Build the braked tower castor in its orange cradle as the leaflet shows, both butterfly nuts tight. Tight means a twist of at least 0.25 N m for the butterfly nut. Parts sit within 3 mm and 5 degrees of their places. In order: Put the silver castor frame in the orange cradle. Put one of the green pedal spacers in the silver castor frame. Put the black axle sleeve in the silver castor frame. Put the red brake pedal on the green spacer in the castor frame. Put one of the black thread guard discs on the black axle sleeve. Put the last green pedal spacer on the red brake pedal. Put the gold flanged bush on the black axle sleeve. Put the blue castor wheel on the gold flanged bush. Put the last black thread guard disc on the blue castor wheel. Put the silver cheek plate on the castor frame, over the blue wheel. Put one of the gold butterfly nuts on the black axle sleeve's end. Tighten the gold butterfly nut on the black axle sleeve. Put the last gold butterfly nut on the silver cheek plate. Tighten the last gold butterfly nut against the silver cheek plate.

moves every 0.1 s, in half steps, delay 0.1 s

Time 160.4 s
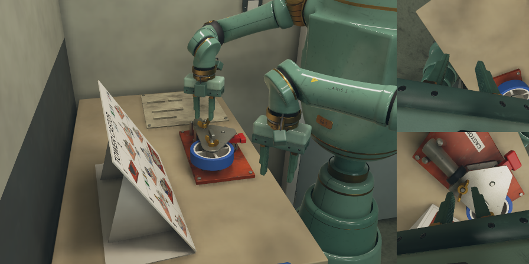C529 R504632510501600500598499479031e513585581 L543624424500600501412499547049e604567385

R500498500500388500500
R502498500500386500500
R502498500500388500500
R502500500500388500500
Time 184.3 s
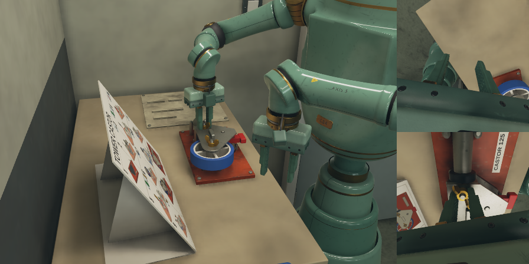C529 R504639510501600499594499535019e513586582 L543624424500600501412499547049e604567385

R500500500500578500500
R500500500500550500500
R500500498500522500500
hold
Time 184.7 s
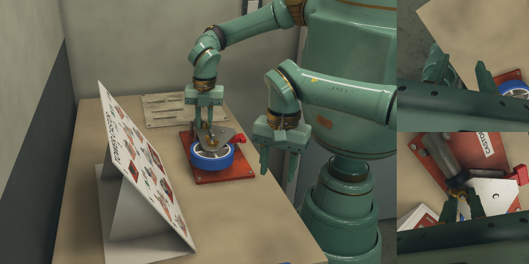C529 R504639510500600499599500488021e514589581 L543624424500600501412499547049e604567385

hold
R500500498500504500514
R500500498500504500510
hold
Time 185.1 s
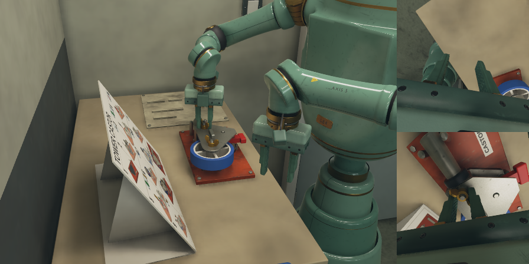C529 R504639510501600500599499486034e514589581 L543624424500600501412500547049e604567385

hold
R502496502
R502480502
R500462502
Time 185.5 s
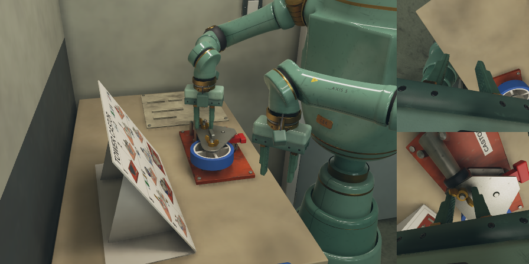C529 R504639510501600500599499485031e514589581 L543624424500600501412500547049e604567385

R502440502
R504424511
R507420532
R509426554
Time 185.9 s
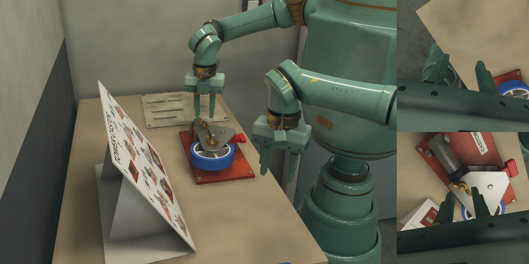C529 R505625512500600499599500485031e512581584 L542624424500600501412500547049e604567385

R512446575
R513466589
R514486587500500498500
R512498577
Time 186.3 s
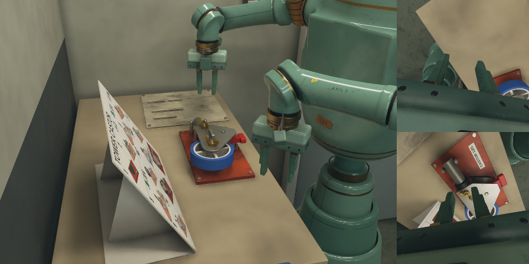C529 R507616525500600499599500485031e515575596 L543624424500600501412499547049e604567385

R509506558
R507510542
R505508521
hold
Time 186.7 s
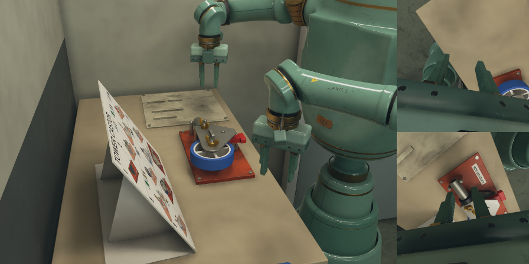C529 R509617539501600499599499485031e524571609 L543624424500600501412499547049e604567385

hold
hold
hold
hold
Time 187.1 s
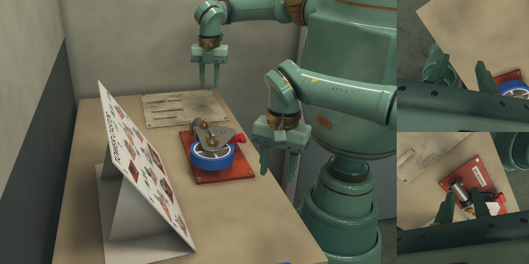C529 R509617539501600499599499485031e524571609 L543624424500600501412500547049e604567385

hold
hold
hold
hold
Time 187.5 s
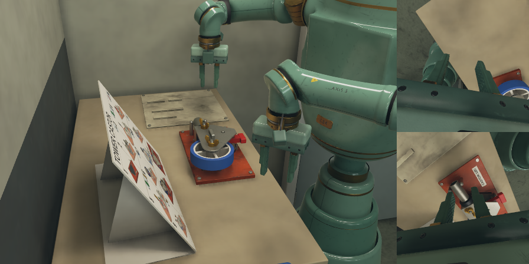C529 R509617539501600499599499485031e524571609 L543624424500600501412500547049e604567385

done
